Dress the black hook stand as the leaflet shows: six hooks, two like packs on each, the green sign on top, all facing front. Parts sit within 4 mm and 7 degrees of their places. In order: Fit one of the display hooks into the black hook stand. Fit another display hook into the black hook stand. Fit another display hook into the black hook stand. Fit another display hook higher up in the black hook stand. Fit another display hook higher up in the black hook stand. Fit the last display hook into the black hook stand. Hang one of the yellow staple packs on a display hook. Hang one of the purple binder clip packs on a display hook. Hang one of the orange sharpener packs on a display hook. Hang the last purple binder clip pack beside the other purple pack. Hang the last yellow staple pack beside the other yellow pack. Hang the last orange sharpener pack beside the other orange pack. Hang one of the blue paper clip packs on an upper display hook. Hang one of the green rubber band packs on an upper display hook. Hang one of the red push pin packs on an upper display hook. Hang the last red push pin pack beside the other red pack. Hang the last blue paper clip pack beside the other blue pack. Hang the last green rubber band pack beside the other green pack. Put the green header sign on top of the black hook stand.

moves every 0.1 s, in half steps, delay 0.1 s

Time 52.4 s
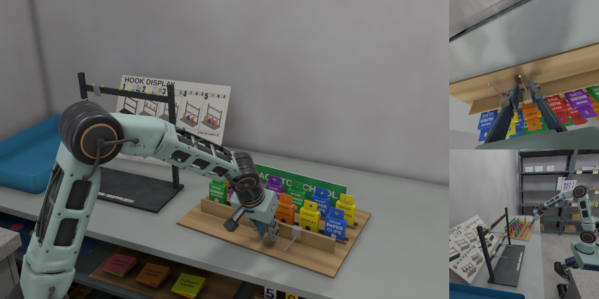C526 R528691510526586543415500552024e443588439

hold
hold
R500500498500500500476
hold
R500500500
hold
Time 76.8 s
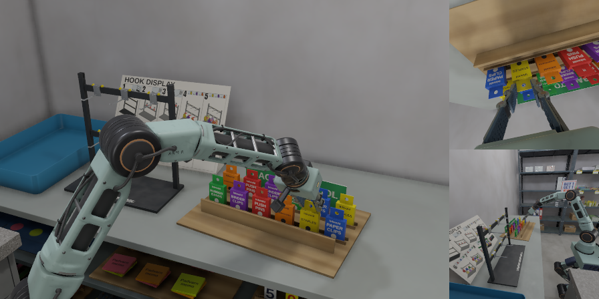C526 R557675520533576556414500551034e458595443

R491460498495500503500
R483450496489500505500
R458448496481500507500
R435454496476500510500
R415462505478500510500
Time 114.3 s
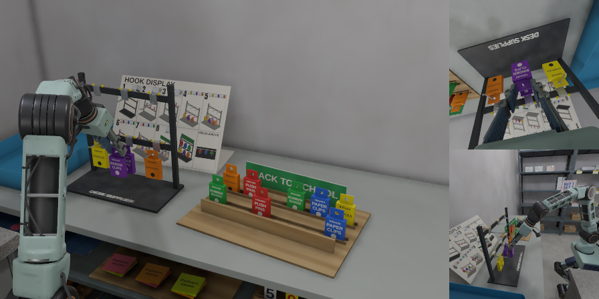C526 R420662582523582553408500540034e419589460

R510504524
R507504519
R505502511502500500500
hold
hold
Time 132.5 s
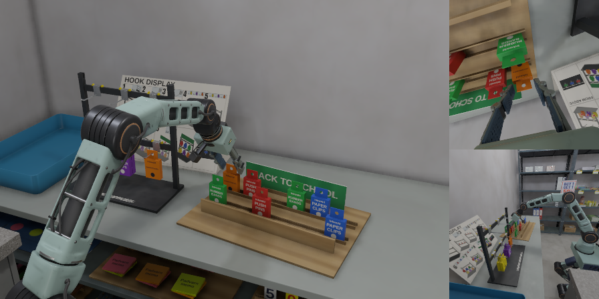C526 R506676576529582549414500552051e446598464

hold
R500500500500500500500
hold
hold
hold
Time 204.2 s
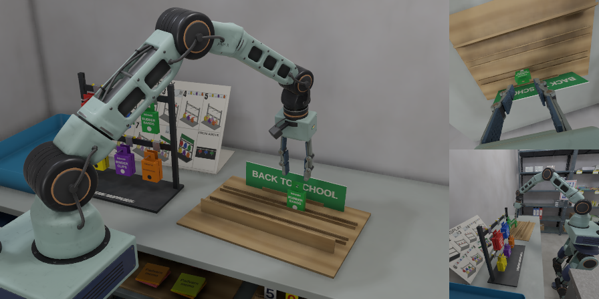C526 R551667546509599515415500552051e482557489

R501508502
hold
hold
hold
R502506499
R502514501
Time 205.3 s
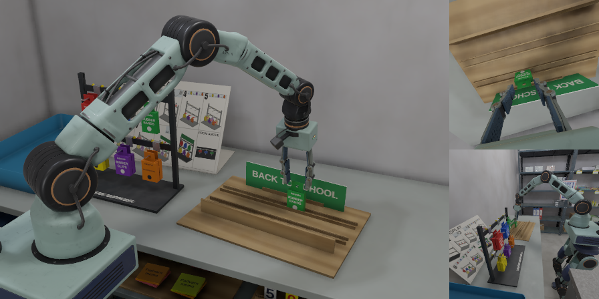C526 R552674547509598515414500551051e484561491

R501508502
hold
hold
R500500500500500500475
hold
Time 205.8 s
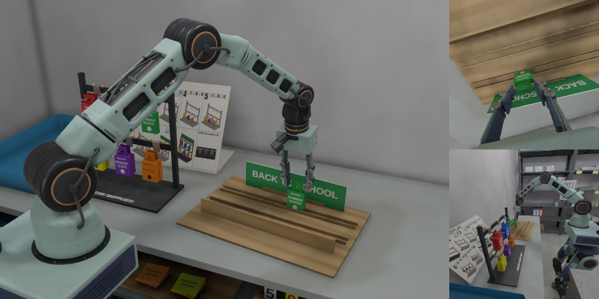C526 R552675548509598515414500551051e484562491

hold
hold
hold
hold
hold
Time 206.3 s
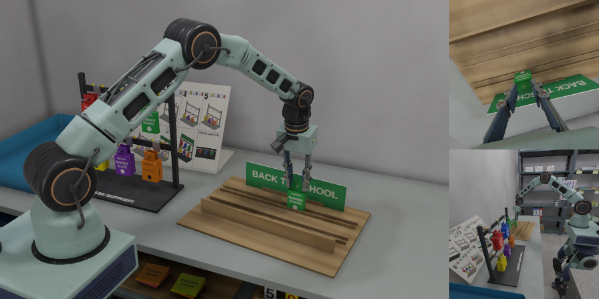C526 R552675548509598515414500551034e484562491

hold
R500490500
R498478501
R490464501
R475456500
R447452503
R423452507
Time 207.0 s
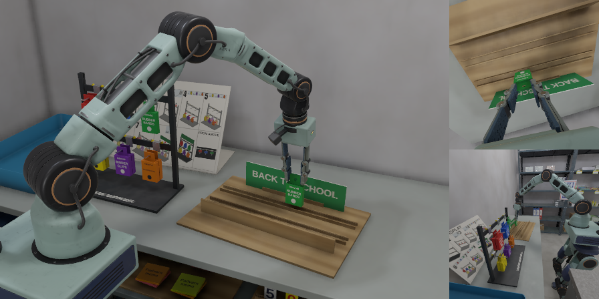C526 R549667548509598515414500551034e479554489

R407456508498498501500
R401460507
R399462508499496502500
R399462508
R399464508499496502500
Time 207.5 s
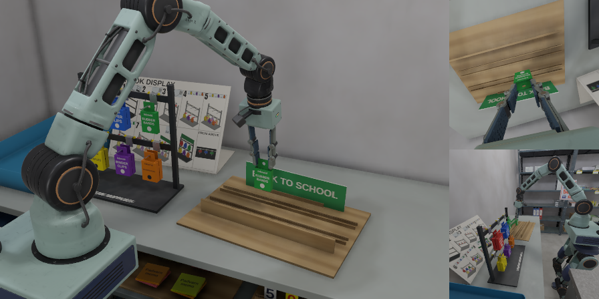C526 R523655550510598516413501549034e461539485

R397464510499496502500
R397464510499494502500
R397464508
R399464508500496500500
R397464508500496500500
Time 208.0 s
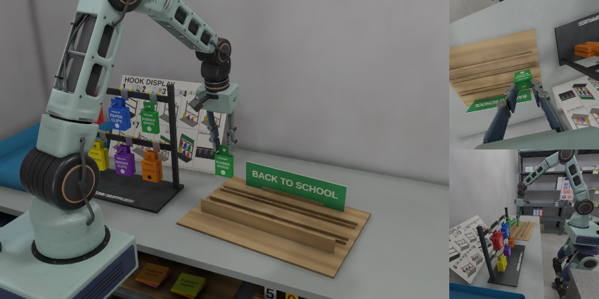C526 R495645552509598516411501546034e445530478

R397464508499494502500
R399466510
R400464512499496502500
R399464510
R399464510500496500500
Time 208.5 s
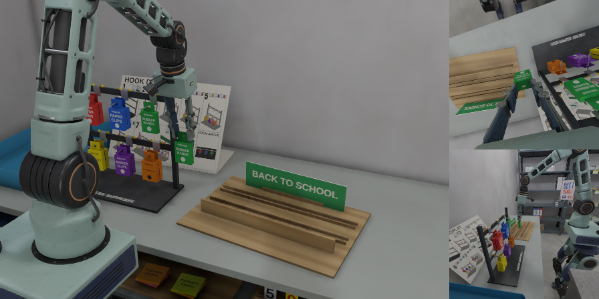C526 R467635555508598516410501543034e433525470

R402466511
R405466514
R414466518499498502500
R437474520
R461482525
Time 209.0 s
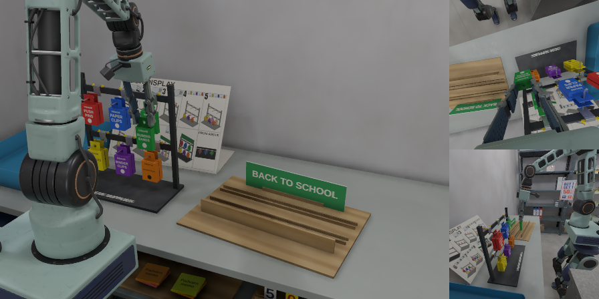C526 R442626559508598516409501541034e428524466

R483490521
R495496514
R500498508
hold
hold
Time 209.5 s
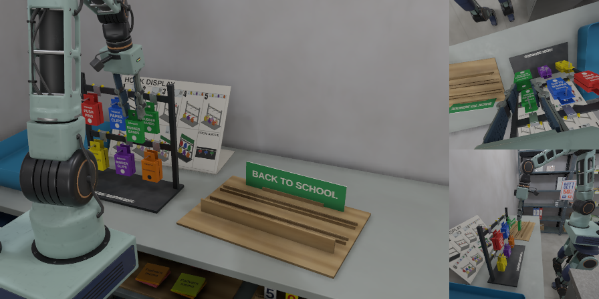C526 R439624563507599515409500541034e428525469

R502500499
hold
hold
R504494509502500499500
R509490518
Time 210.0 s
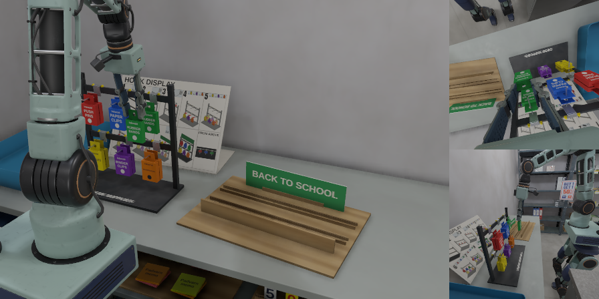C526 R439624564507598516409500541034e428525469

R510490522
R510494524
R510498522
R509502520
R509506518502500499500
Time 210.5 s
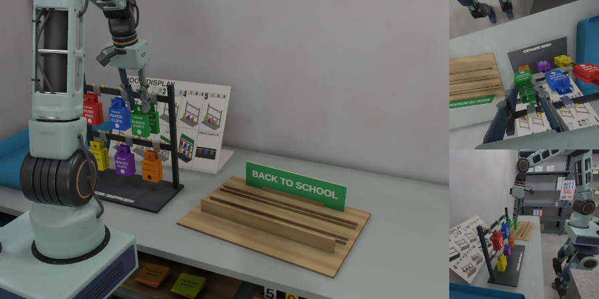C526 R442622570507598516409500541034e430526474

R509506518
R512506522
R513504528
R510504524
R505504513
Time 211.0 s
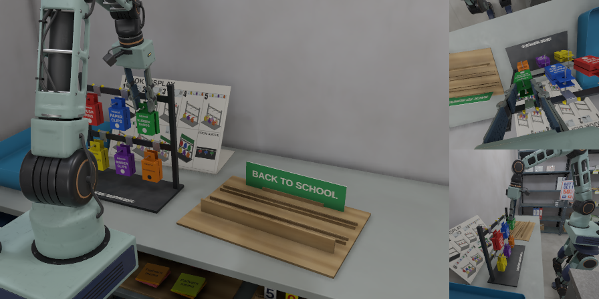C526 R445624576507598516409500541034e431528480

R503502505
hold
R500500500
hold
hold
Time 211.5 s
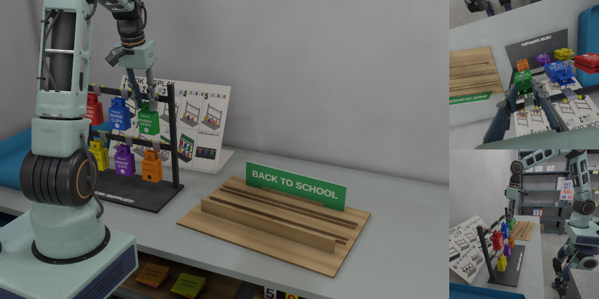C526 R445624576508598517409500541034e431529480

hold
R500500500500500500517
hold
hold
hold
R499494498
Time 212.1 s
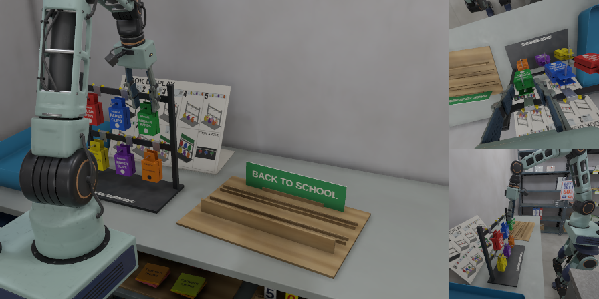C526 R445624576508598517409500541051e431529480

R499484496
R502472493
R512462489
R533462485498498501500
R562470478498492501500
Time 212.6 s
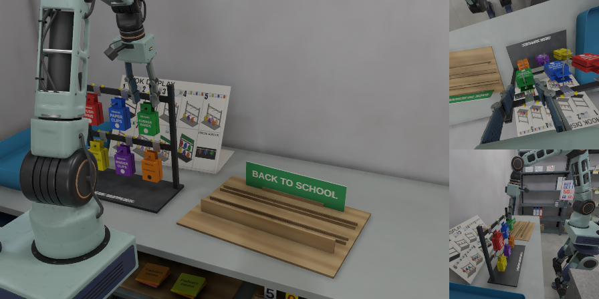C526 R447617574508598517409500541051e432527477

R580490475500484500500
R589504477504474499500
R584512482507468496478
R577518486509466496500
R567522489509466494500
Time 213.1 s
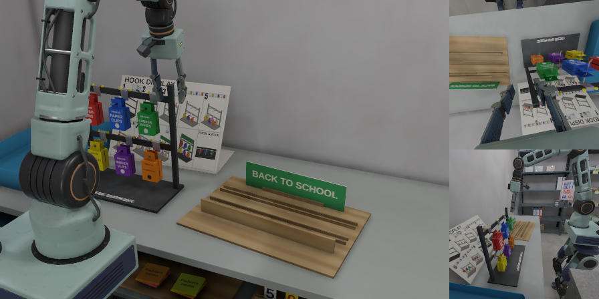C526 R469617569505598521402500520048e437527473

R562524490509466494500
R558524493509466494500
R556526494509466494500
R555526496507468494500
R555526496506466492500
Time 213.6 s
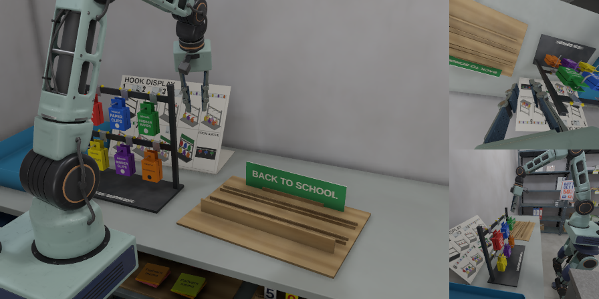C526 R485624566501596530401504488030e444528473

R555526496506466492500
R557528496506466492500
R557530498505466495500
R563534494503466495500
R564536494500466494500
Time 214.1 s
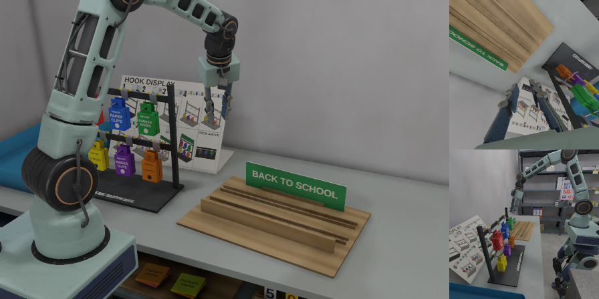C526 R500631565496594533410511458030e457533476

R569536495498466494500
R573540495497466497500
R581546495497466497500
R587550494495466497500
R591552493494468500500
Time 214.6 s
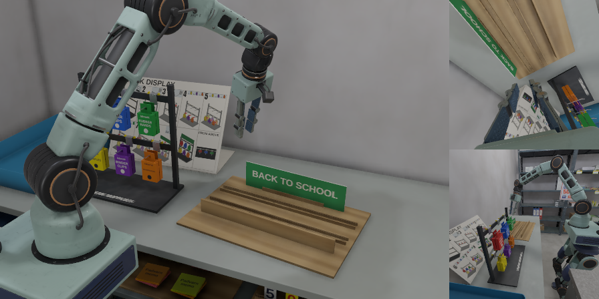C526 R520643564488595529429512431030e476547483

R594554494492472502500
R596556494494474502500
R590556495498480499500
R584556499499488498500
R568552501501494498500
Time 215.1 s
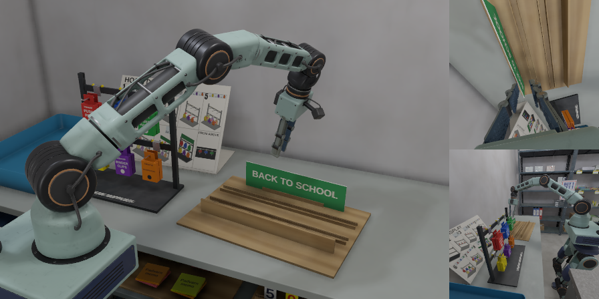C526 R545658562481596519447506415030e494578493

R546546503
R526532504
R512520505
R503510505
R501504502
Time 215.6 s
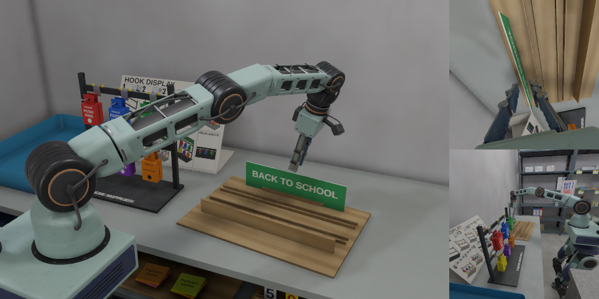C526 R554668562481596519449507414029e497592495

hold
hold
hold
hold
R499510502
R497520505
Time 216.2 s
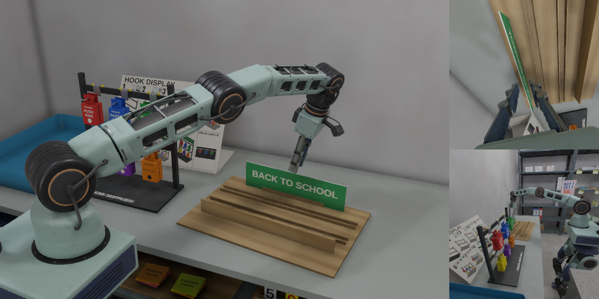C526 R554668562481596520448508415030e497592495

R495532505498500501500
R494534508
R494534508
R495528505
R497520503
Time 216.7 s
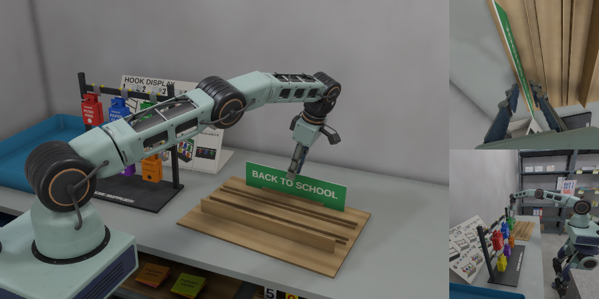C526 R552676564481596519448507415030e497596497

R499514502
hold
hold
R500498500500500500470
hold
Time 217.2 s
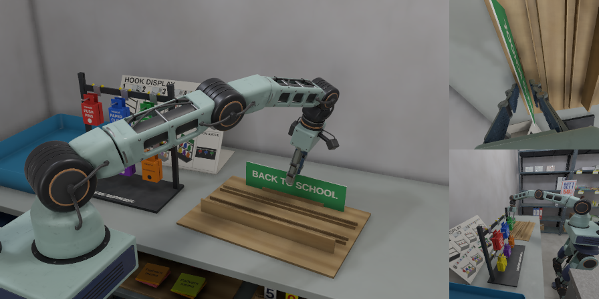C526 R552679564481596519449507415029e497596497

hold
hold
hold
hold
hold
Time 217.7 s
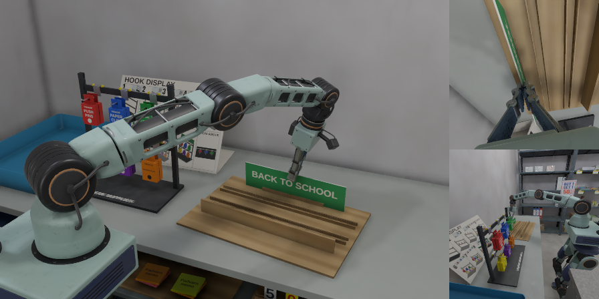C526 R552678564481596519448507415002e497596497

hold
R500490500
R500478500
R498462499
R492448500
R474430503
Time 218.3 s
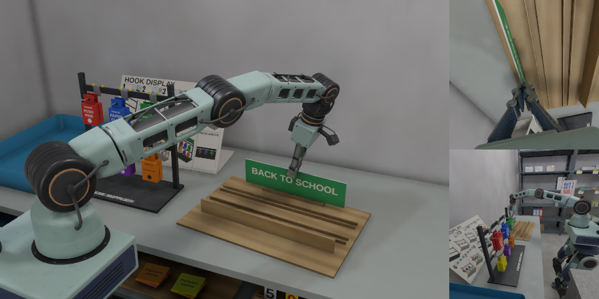C526 R552673564481596519448507415002e496591496

R456418507
R441416513498500501500
R430422518495498503500
R423428522493496504500
R419430523491496506500
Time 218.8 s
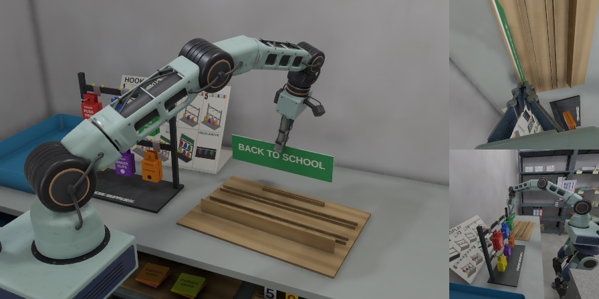C526 R537651568481597517449505414002e487569495

R419430523491498506500
R419430523491498506500
R417432523491496504500
R417432524493496504500
R417434524493496504500
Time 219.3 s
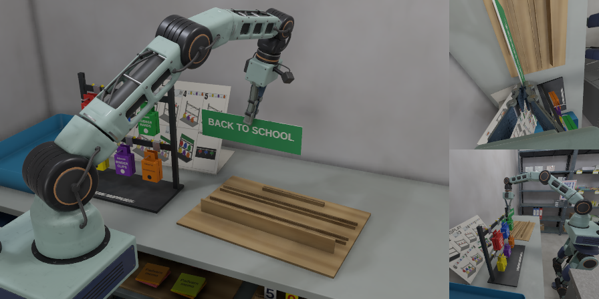C526 R515632574477597509451497413002e476560498

R417434524495496503500
R420436525497496503500
R418436525499496502500
R417434524502496501500
R415434524504496499500
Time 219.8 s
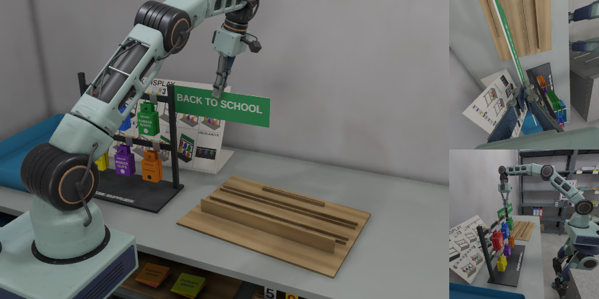C526 R493614581475597505454493411002e466553501

R415436524506496498500
R414438526508496498500
R413440525510496497500
R413442525509498496500
R409448524510498497500
